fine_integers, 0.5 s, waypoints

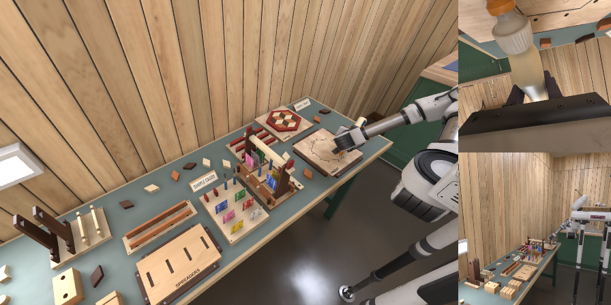R 580 -348 105, 23 -89 -40, 97 23 3, 37. Base. Camera 258 570 809, 58 -37 -72, -57 -82 -4
57950,-34815,10517,13047,16178,-8180,3675,0,0,0

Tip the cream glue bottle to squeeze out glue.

57894,-34780,11717,14257,14888,-7163,3454,-5,-26,-2
